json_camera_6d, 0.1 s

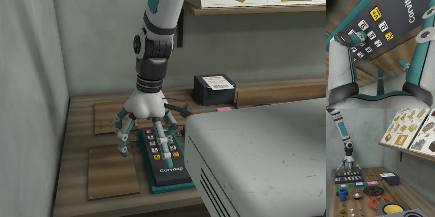R -51 86 752, -12 89 44, -96 0 -26, 107, tips 0 -63 147, 113 -37 129, 36 49 147, -36 49 146, -112 -36 130. Base. Camera 1289, 0 -89 -46
{"arm": {"position": [-0.051, 0.086, 0.752], "rotation": [0.235, 0.455, -0.859, -0.964, 0.000, -0.264], "gripper": 0.107, "thumb": [0.000, -0.063, 0.147], "index": [0.113, -0.037, 0.129], "middle": [0.036, 0.049, 0.147], "ring": [-0.036, 0.049, 0.146], "little": [-0.112, -0.036, 0.130]}, "base": [0.000, 0.000, 0.000]}

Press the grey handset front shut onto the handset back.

{"arm": {"position": [-0.048, 0.083, 0.753], "rotation": [0.217, 0.449, -0.867, -0.963, -0.049, -0.266], "gripper": 0.107, "thumb": [0.000, -0.061, 0.148], "index": [0.114, -0.037, 0.129], "middle": [0.036, 0.049, 0.146], "ring": [-0.036, 0.050, 0.146], "little": [-0.113, -0.037, 0.129]}, "base": [0.000, 0.000, 0.000]}
